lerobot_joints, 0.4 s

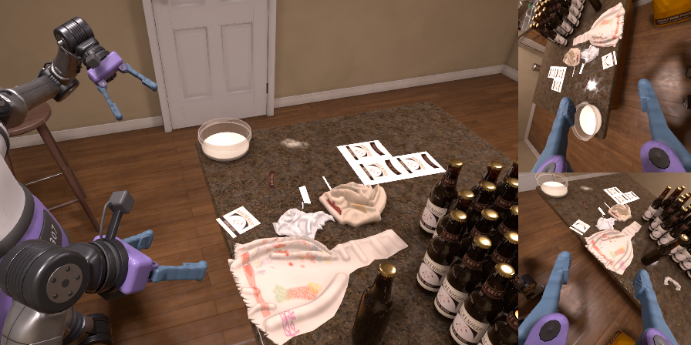R joints 33 59 7 135 -94 88 12, 416 -280 286, 63 48 -61, 61 -79 2, 100. L joints 53 67 -14 135 -86 84 -13, 396 237 295, 54 -51 -67, -84 -39 -38, 100. Torso joints 270. Camera 429 -708 770, 23 75 -62, 96 -30 0
{"right_j1.pos": 33.3, "right_j2.pos": 59.4, "right_j3.pos": 7.5, "right_j4.pos": 134.7, "right_j5.pos": -93.8, "right_j6.pos": 88.3, "right_j7.pos": 12.1, "right_grip.pos": 100, "left_j1.pos": 52.7, "left_j2.pos": 66.8, "left_j3.pos": -13.6, "left_j4.pos": 135.3, "left_j5.pos": -85.5, "left_j6.pos": 83.6, "left_j7.pos": -12.9, "left_grip.pos": 100, "t1.pos": 270.0}

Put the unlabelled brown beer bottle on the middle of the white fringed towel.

{"right_j1.pos": 38.7, "right_j2.pos": 56.2, "right_j3.pos": -6.0, "right_j4.pos": 125.0, "right_j5.pos": -113.6, "right_j6.pos": 84.3, "right_j7.pos": 16.6, "right_grip.pos": 100, "left_j1.pos": 52.7, "left_j2.pos": 66.8, "left_j3.pos": -13.6, "left_j4.pos": 135.3, "left_j5.pos": -85.5, "left_j6.pos": 83.6, "left_j7.pos": -12.9, "left_grip.pos": 100, "t1.pos": 269.6}
